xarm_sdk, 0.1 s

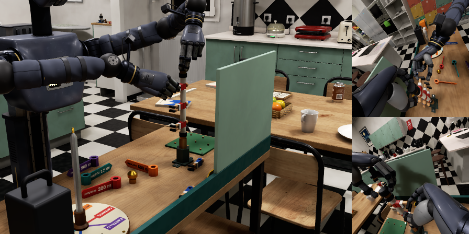R 591 81 284, -2 85 -53, 100 3 0, 16, tips 15 25 124, 15 68 125, 6 44 74, -10 40 66, -21 39 60. L 594 145 349, -12 -8 -99, -59 81 1, 35, tips 15 -21 124, 24 -71 125, 6 -71 126, -10 -42 57, -22 -41 52. Base. Camera 1373 -966 600, -56 77 -30, 81 59 0
right.set_servo_cartesian([590.7, 80.9, 283.6, 179.9, -57.9, 91.6])
right.set_gripper_position(140)
right.move_thumb(15.2, 25.1, 124.1)
right.move_index(15.1, 68.5, 124.9)
right.move_middle(6.5, 43.6, 74.2)
right.move_ring(-9.7, 40.4, 66.3)
right.move_little(-21.2, 39.2, 59.6)
left.set_servo_cartesian([594.4, 145.2, 349.1, 179.7, -8.0, -143.9])
left.set_gripper_position(309)
left.move_thumb(14.7, -21.2, 124.2)
left.move_index(24.1, -71.3, 125.4)
left.move_middle(5.8, -70.9, 125.5)
left.move_ring(-10.0, -42.3, 57.3)
left.move_little(-22.0, -41.0, 51.6)
base.move(0.0, 0.0, 0.0)

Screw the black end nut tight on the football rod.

right.set_servo_cartesian([590.9, 79.4, 283.7, 179.9, -58.0, 91.5])
right.set_gripper_position(144)
right.move_thumb(15.3, 24.5, 124.5)
right.move_index(14.9, 68.6, 124.9)
right.move_middle(6.4, 43.5, 73.7)
right.move_ring(-9.8, 40.4, 65.8)
right.move_little(-20.9, 39.2, 59.9)
left.set_servo_cartesian([593.8, 142.8, 349.6, 180.0, -8.0, -119.1])
left.set_gripper_position(330)
left.move_thumb(14.8, -20.6, 124.2)
left.move_index(24.1, -73.0, 125.4)
left.move_middle(5.8, -72.2, 125.5)
left.move_ring(-10.1, -41.8, 60.9)
left.move_little(-21.3, -39.1, 55.1)
base.move(-0.2, 0.0, 0.0)
